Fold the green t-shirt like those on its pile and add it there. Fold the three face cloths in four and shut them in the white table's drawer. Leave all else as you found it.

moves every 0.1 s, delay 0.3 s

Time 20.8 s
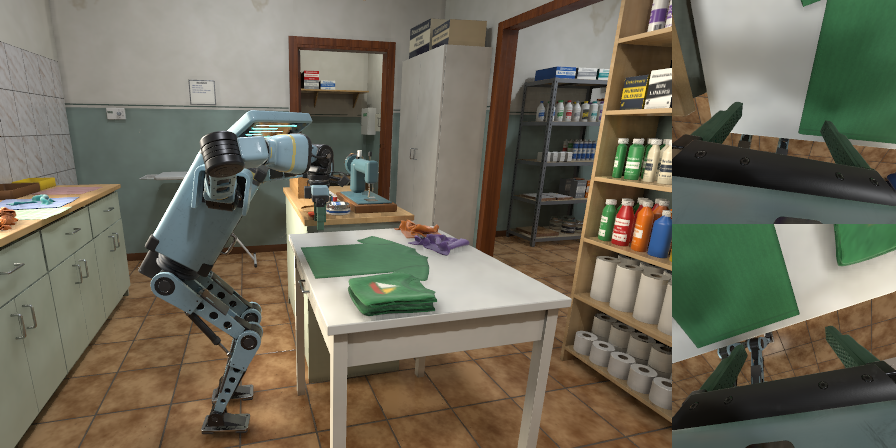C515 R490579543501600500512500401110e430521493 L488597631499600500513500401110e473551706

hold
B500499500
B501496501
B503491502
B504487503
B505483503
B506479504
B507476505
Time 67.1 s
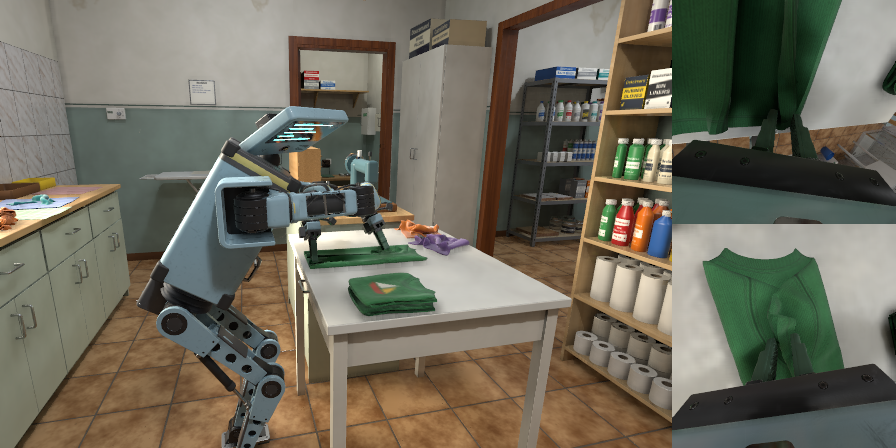C515 R552617594542582461512453413020e520559540 L483618561509591459520458412020e491575660

R499500504502499500500e500496501 L498500505503500501500
R498500510505499501500 L496500511507499502500
R496499517507499501500 L495499518511499502500
R495499521508499502500 L494498523513500503500
R495498519509499505500 L495496524513500503500
R496494513509499507500 L496493521512500503500
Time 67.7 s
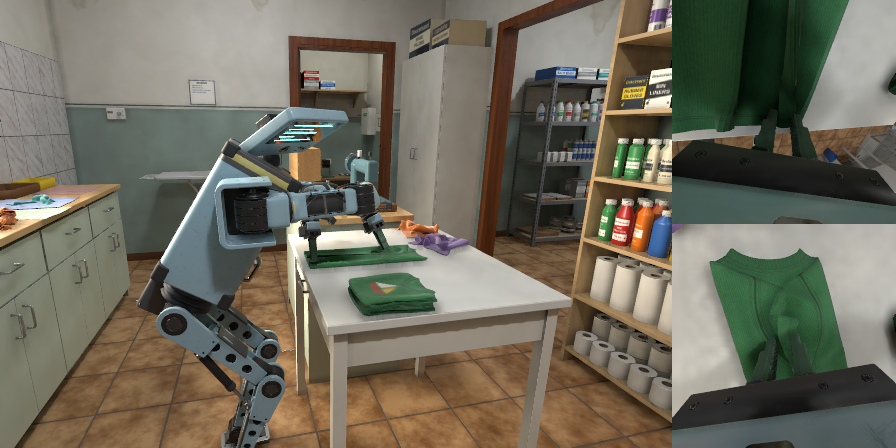C515 R552617597542584466513457411020e520559540 L482618565508593465522464409020e492572660

R498487504508499508500 L499485516510500503500e502477497
R499481497507499510500 L502478512509500502500
R500478492507500511500 L503476509508500502500
R499480490506500511500 L503478508507500502500
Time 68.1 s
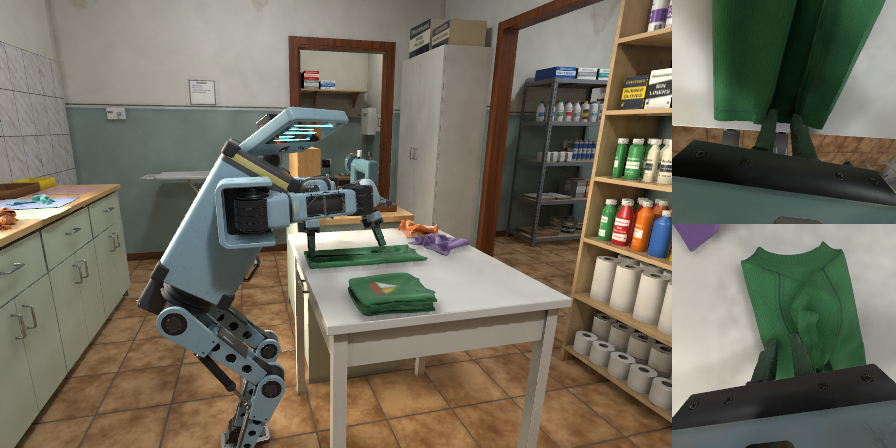C515 R550615604536591478517470406020e521558539 L480616575504599483523483404020e493563659

R500483489505500509500 L504482507505500501500
R500487488504500507500 L504486507503500501500
R500490485504500507500 L504489506
R501491482504500506500 L504490506501500500500
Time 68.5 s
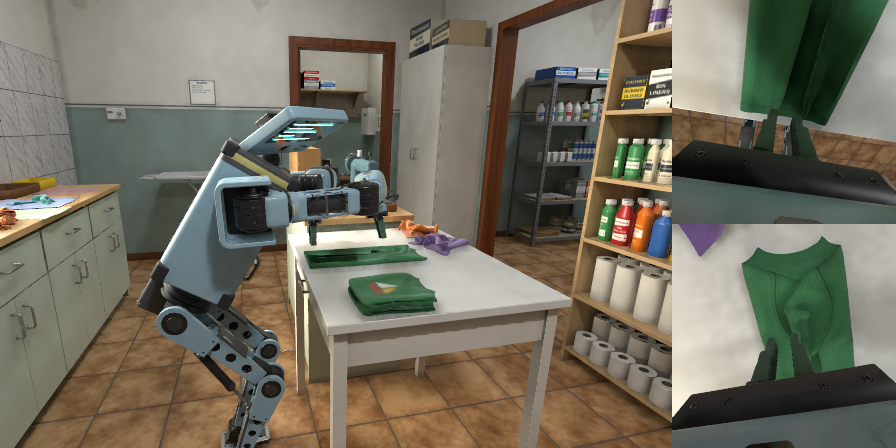C515 R549605600521597488521483404020e524555531 L482606579501600495523494403020e494555658

R501491479503500506500e507497474 L504491505502500500500
R501492477503500506500 L504492504
R501494475504501506500 L504494504502500501500
R501496474503501506500 L504496504
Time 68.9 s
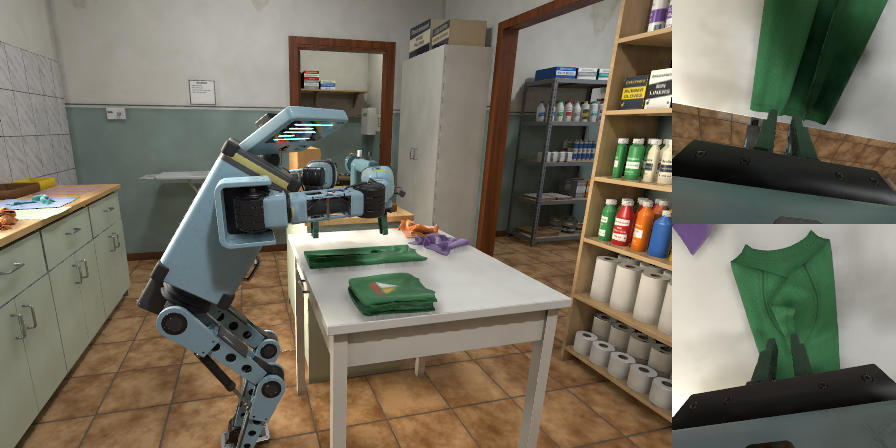C515 R549601593512599494523491403020e528555520 L484601582501600497523497403020e493552660

R501497477502500506500 L504498503501500500500
R501499484502500504500 L502499502501500500500
R500500492501500502500 L501499501
R500500497
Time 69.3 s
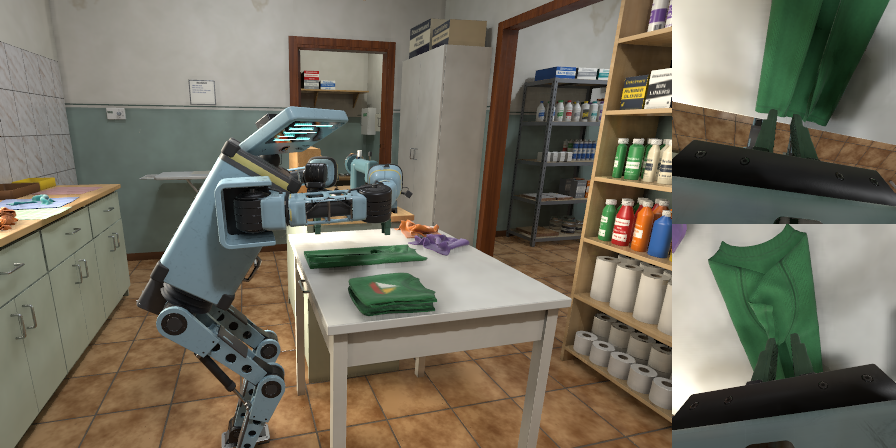C515 R550598582503600499522498403020e530556508 L485598583500600499523499403020e492551660

hold
hold
R504504501500500499500
R509509502501500497500
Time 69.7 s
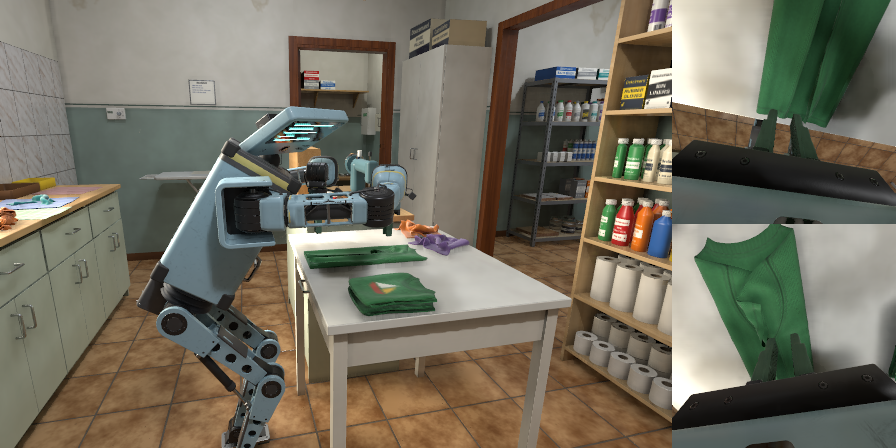C515 R550598579500600500523500403020e530557506 L486598584500600500523500403020e492550660

R513515502501500495500
R515519502501500494500
R513520503502500494500
R510521503502500494500e500507496
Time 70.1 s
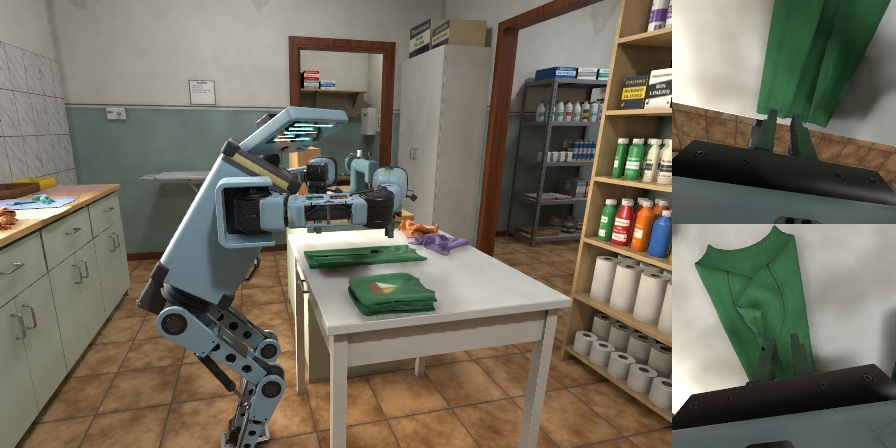C515 R553602580504600501523500403020e530559506 L486598584500600500523500403020e492550660

R506523503501500495500e500507499
R502524504
R500520508
R499515512
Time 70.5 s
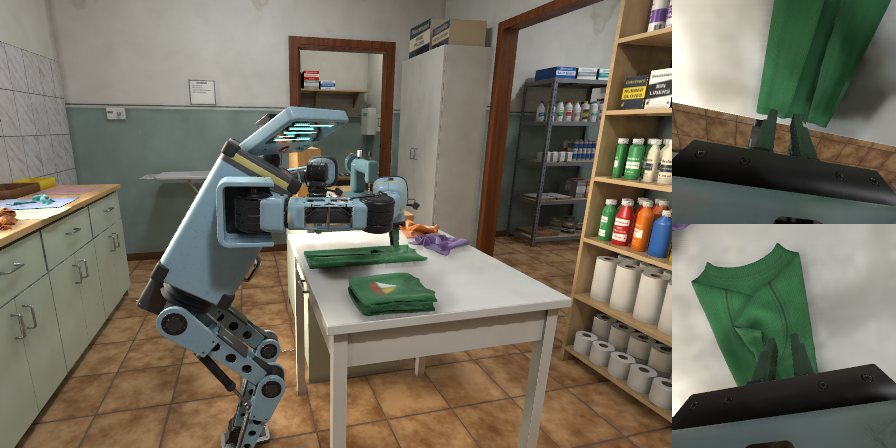C515 R558612581513599503523500403020e530562505 L486598583500600500523500403020e492550660

R497507517
R495503521
R493500525
R493500526
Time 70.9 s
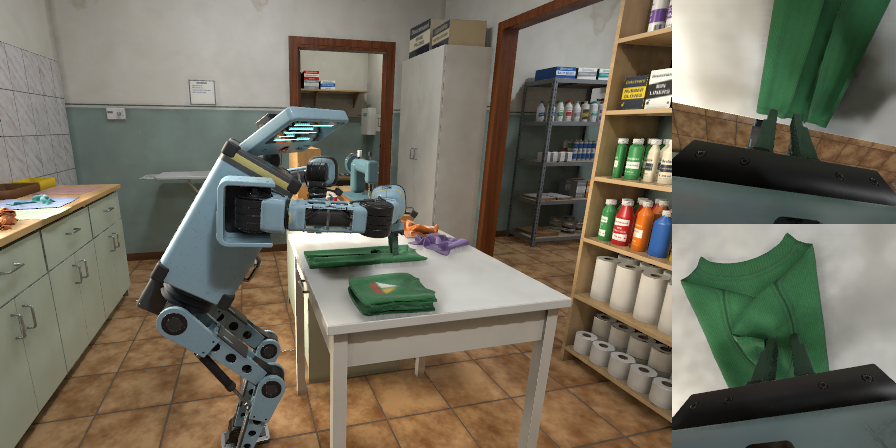C515 R558618586513599503523500403020e530566510 L486598583500600500523500403020e492550660

R494500526
R494500526
R493499524e493496522
R493498520e494495518
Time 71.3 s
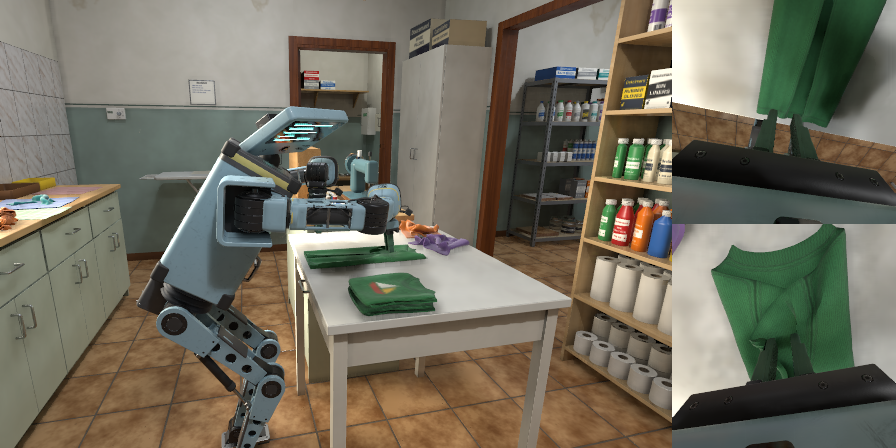C515 R555618599513599503523500403020e527566521 L486598584500600500523500403020e492550660

R491491513
R489484507
R490481502 L500500500
R491482499500500501500
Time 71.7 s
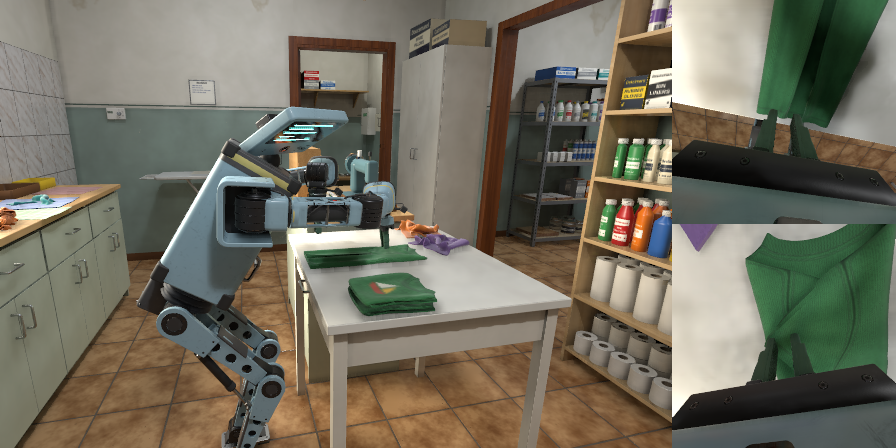C515 R551617606513599503523500403020e525564530 L486598584500600500523500403020e492551660

R492483494499500503500
R493484491499500504500
R495486487499500504500
R495487483499500503500
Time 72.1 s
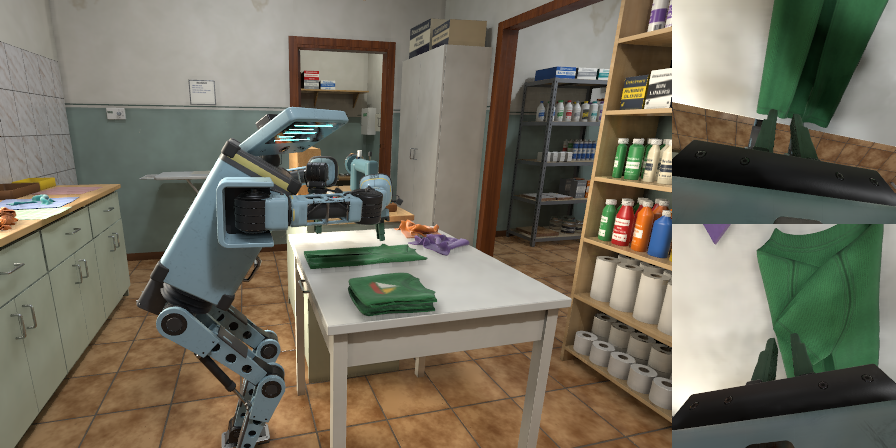C515 R547609605511599502523500403020e525561529 L486598584500600500523500403020e492551660

R497487479499500503500
R498488476499500504500e506494479
R499490472499500504500e506494475
R500491470499500504500
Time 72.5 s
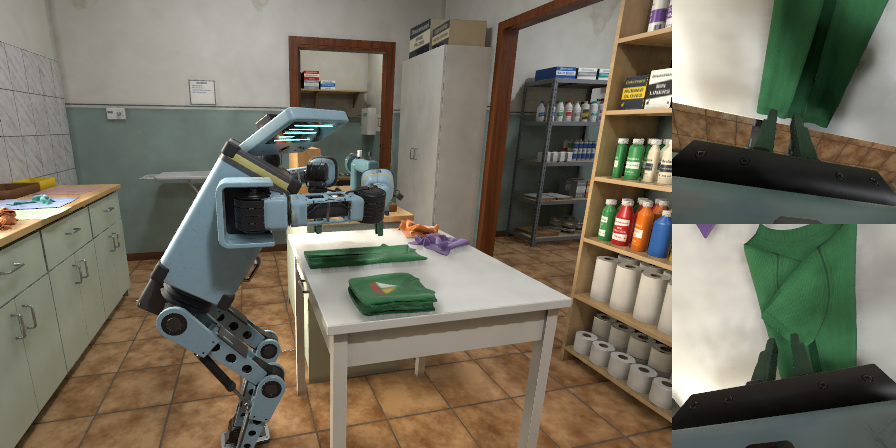C515 R545602598506600501523500403020e527559523 L486598584500600500523500403020e492551660

R501494474499500503500
R501497480499500502500
R501498489
hold
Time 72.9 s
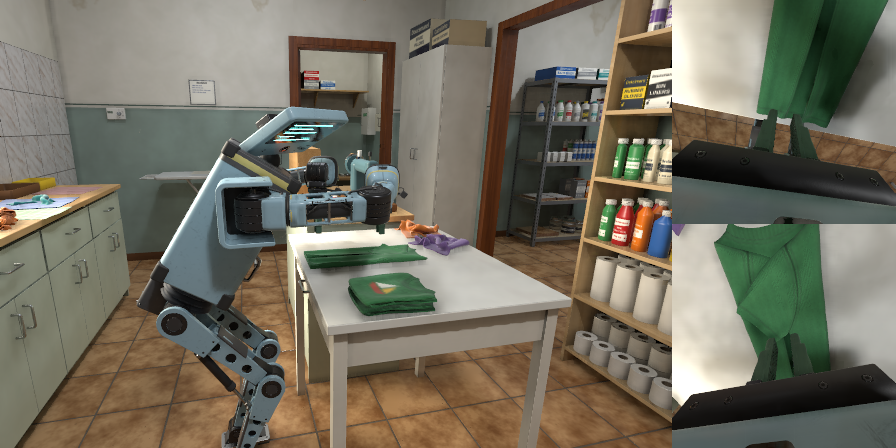C515 R545599586501600500523500403020e530557512 L486598584500600500523500403020e492551660

R500500500
hold
Le499494499
Le498485501
Le494474502
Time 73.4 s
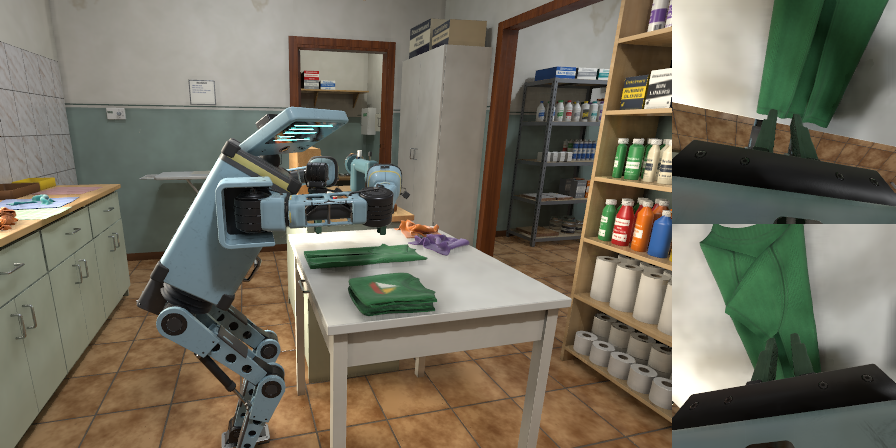C515 R545598583500600500523500403020e530557509 L486598584500600500523500403020e492551660

L500500500e493471501
Le492470500
Le492472498
Le492475498
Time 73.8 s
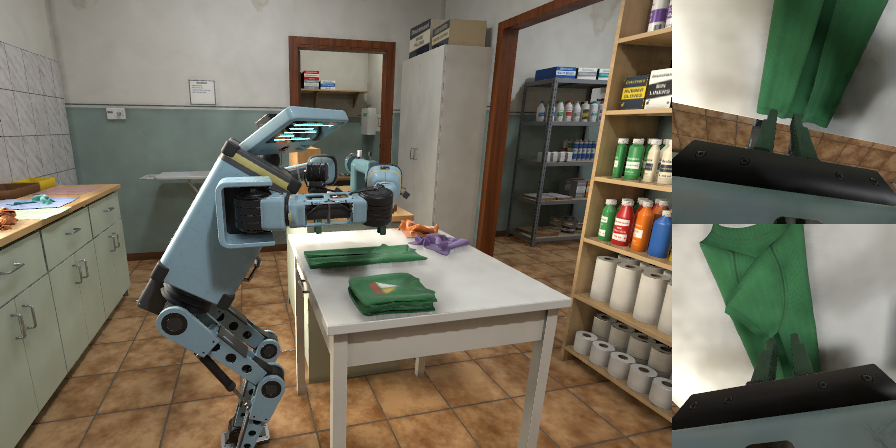C515 R545598583500600500523500403020e530558509 L486598584500600500523500403020e490541661

hold
hold
hold
R499500496500498500511 L500500502500496500510
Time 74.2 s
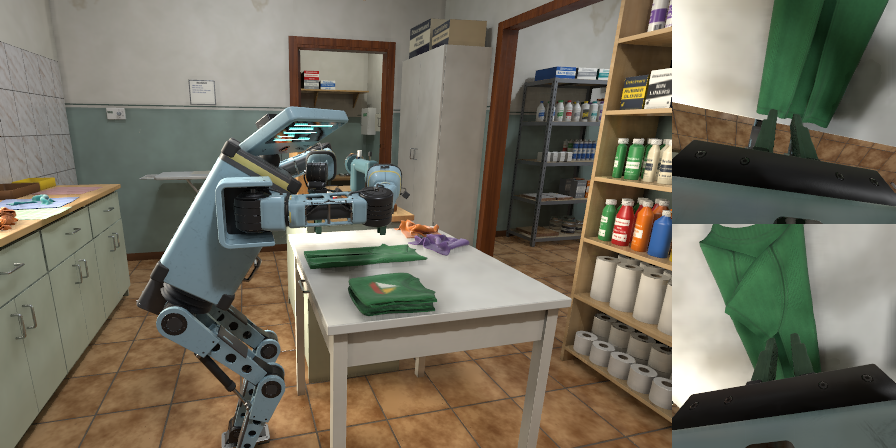C515 R545598583500600500523500403020e530557509 L486598584500600500523500403020e487531660

R498500492500496500500 L501500504500491500500
R497500487500495500500 L501500506500487500500
R496500485500494501500 L501500508500483500500e493493507
R496500484500493501500 L501500509500482500500
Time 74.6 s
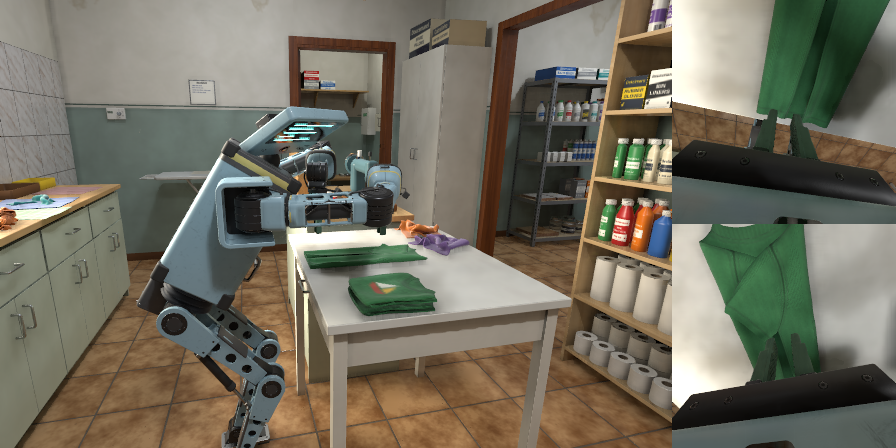C515 R545598582500600500525500403031e530558508 L486598584500600500527500404029e487531661

R495500484500492500500 L501500509500482500500
R495500484500493500500 L500500508500481500500
R495500484500493500500 L500500508500481500500
R495500485500493500500 L501500508500482500500
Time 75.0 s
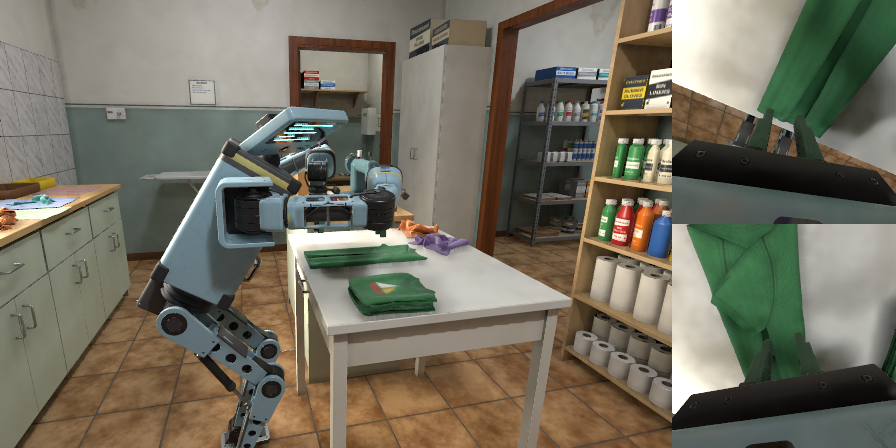C515 R543598576500600500534500406031e530559500 L487598588500600500550500414030e484529664

R495500486500493500500 L501500507499482500500
R495500486500493501500 L500500507499481500500
R494500487500492501500e499498487 L500500507500481500500e493493504
R494500488500492500500e498495486 L500500506500482500500
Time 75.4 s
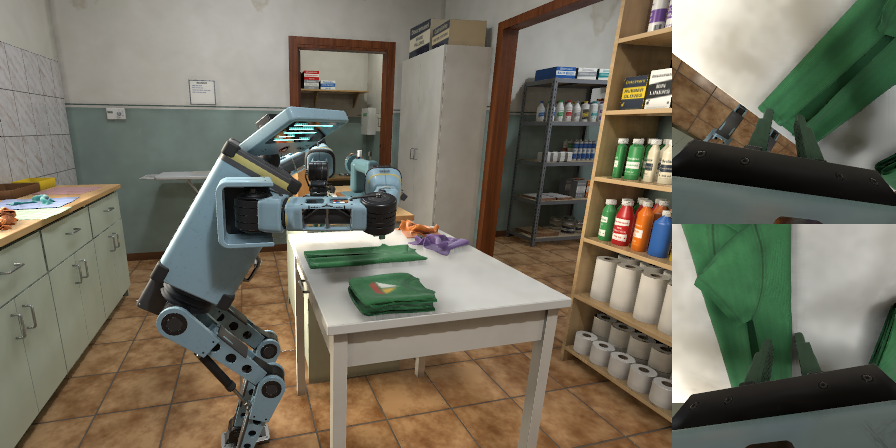C515 R541598569500600500544500410031e530560493 L487598591500600500573500432030e481529668

R494500488499493500500e498492487 L500499505500482500500
R494501489499493500500e498492488 L500500505500482500500
R494500490500493500500e498494488 L500500505500482500500
R493499491500493500500 L501499504500481500500
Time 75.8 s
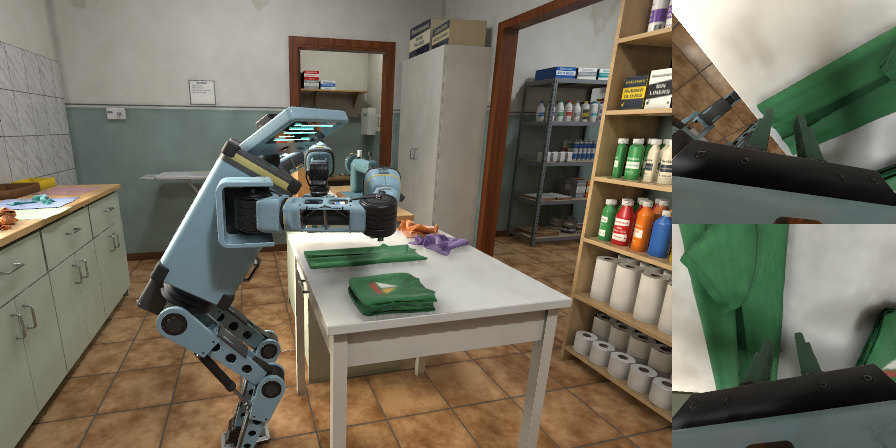C515 R538598563500600500554500416031e529558487 L487598594500600500589500455030e479526670

R493500492500493501500 L500500503500481500500
R493500494500493501500 L500500502500482500500
R493500494500493500500 L500500501500482500500
R492500495500493500500 L500500501500482500500
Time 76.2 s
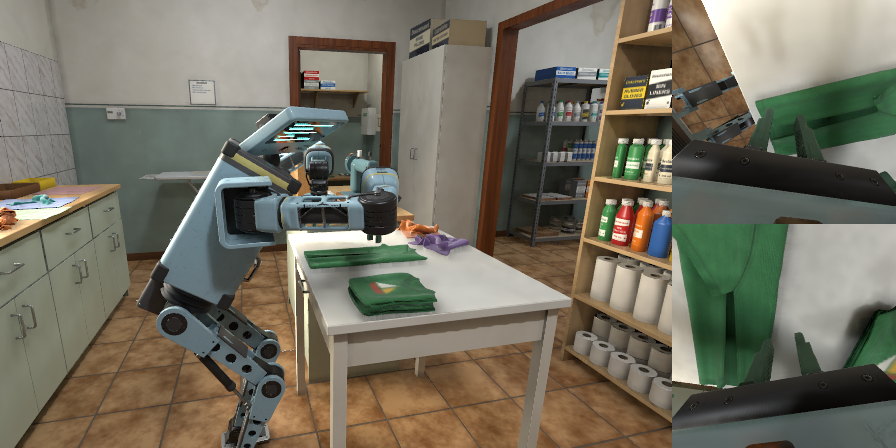C515 R535598559500600500563500423031e529556483 L487598596500600500599500483030e477525671

R492500495500493500500 L499500501500482500500
R492501495500493500500 L499501501500482500500
R492501496500493500500 L499501501500481500500
R492501496500493500500 L499501500500481500500e502506502
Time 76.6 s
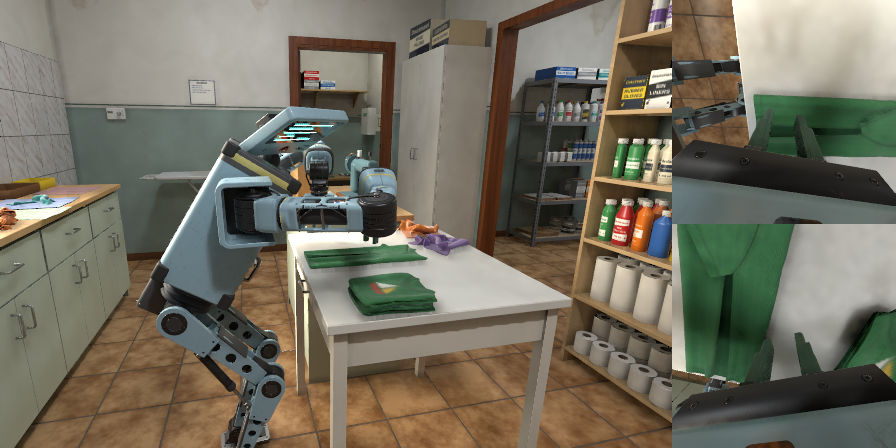C515 R532598556500600500571500430031e528557480 L487598597500600500599500511030e476523671

R492501496500492500500 L499501500500482500500
R491501496500492501500 L499501501500482500500
R491501496500493501500 L499500500500482499500
R491501496500493500500 L499501500500482500500
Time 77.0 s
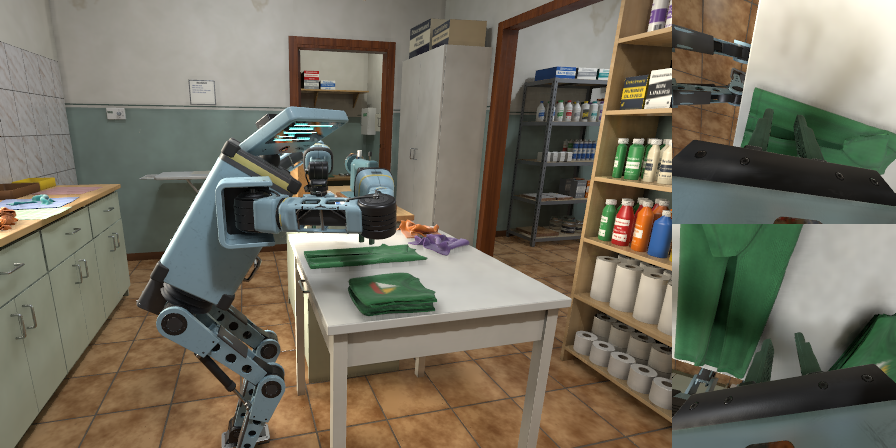C515 R528598554500600500579500438031e528558478 L486599597500600500592500539030e476525671

R492501496500493500500 L499502501500483500500
R495501498 L499501501500489500500
L500500500
hold
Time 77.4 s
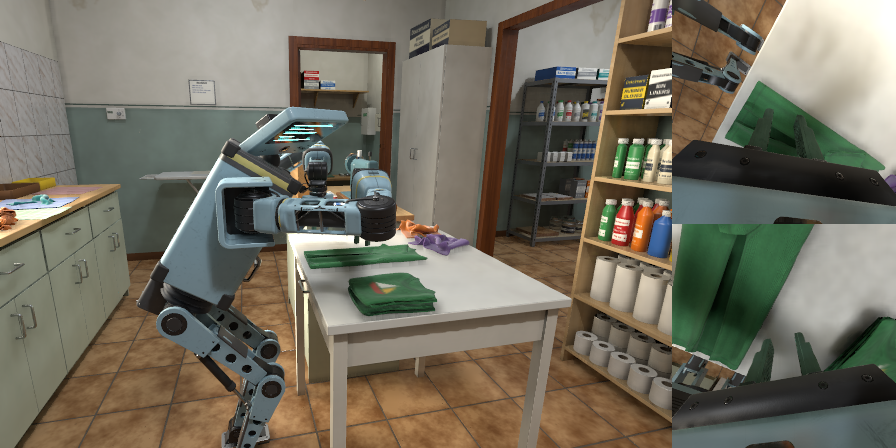C515 R524599553499600500585501448031e527558477 L486599597500600500578500563030e476523671

hold
R496500499500497500500 L499500500500493500500
R492501497500494500500 L498501500500485500500e501502501
R491502496500493500500 L498502500500481500500e503507502
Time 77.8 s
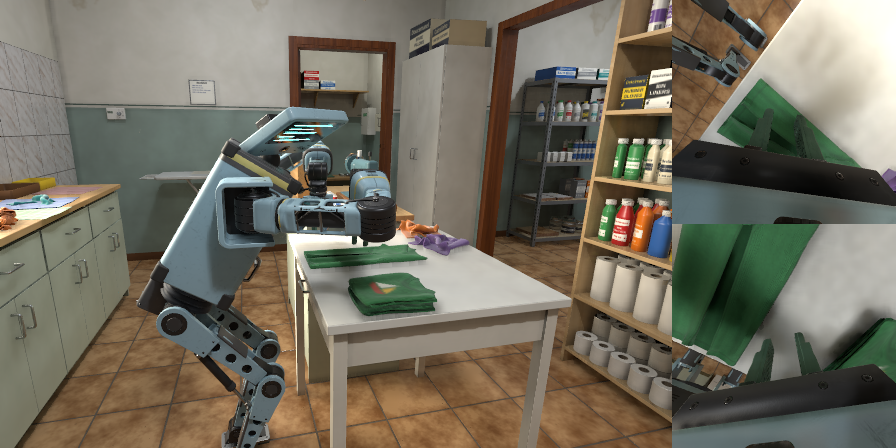C515 R524599552499600500586501450031e527558477 L486599597500600500574500568030e476523671

R491502497500492500500 L499502500499481500500
R490502498500492500500 L499502500500482500500
R490501498500493500500 L498502500500482500500
R490502497500493500500 L498502500500481500500
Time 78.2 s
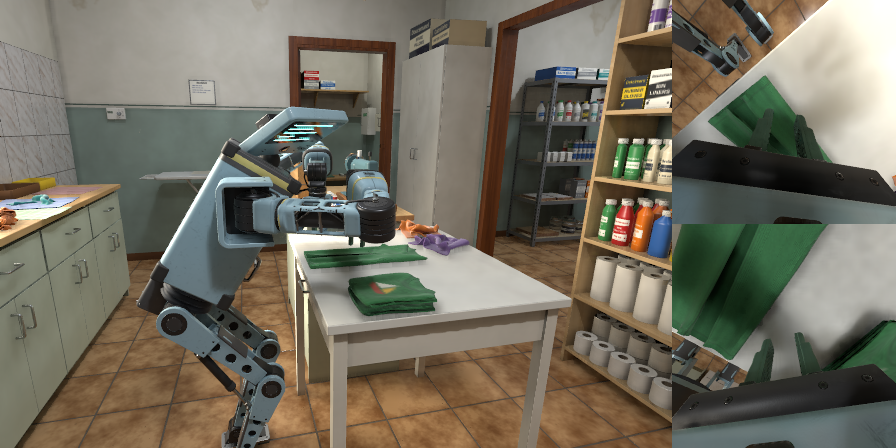C515 R520600551499600500591501459031e527559476 L485600597500600500554500584030e476525672

R489502497499493500500 L498502500500481500500
R489502499499493500500e501498500 L498502500500482500500
R489502499500493500500e500498500 L498502500500482500500
R489503499500493500500e500500501 L498502499500482500500e503504500
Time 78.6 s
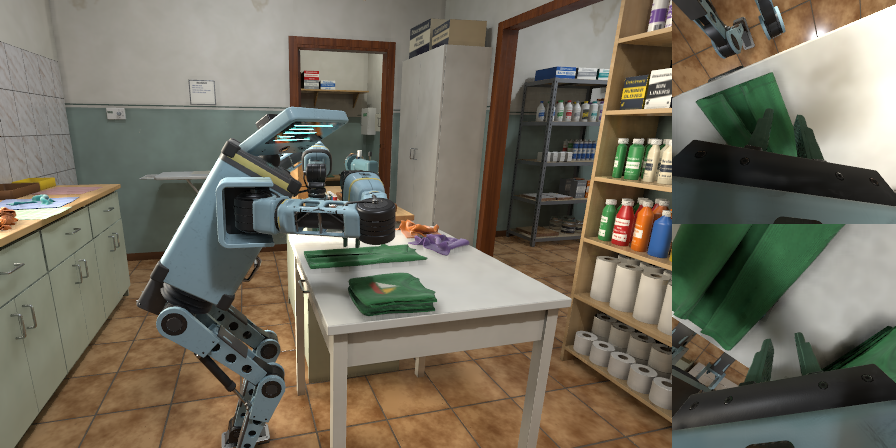C515 R515600550500600500595500469031e527559475 L484600597500600500527500596030e476523671

R489503500500493500500 L498503498500482500500e506510501
R489504501500493500500 L498505498500481500500
R488503502500492500500 L498504498499481499500
R487504502500492501500 L497504498499482500500
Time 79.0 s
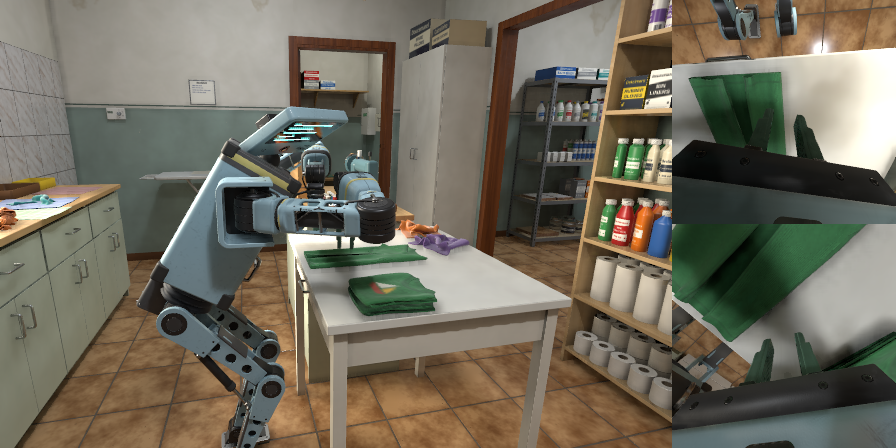C515 R510602550500600500598500480031e527559476 L483602597500600500500500600030e477525671

R487505502500493501500 L497504498500482500500
R488505502500493500500 L497505497500482500500
R488505503500493500500 L497506496500482500500e503495492
R487505504500493500500 L497506496500481500500e503494492
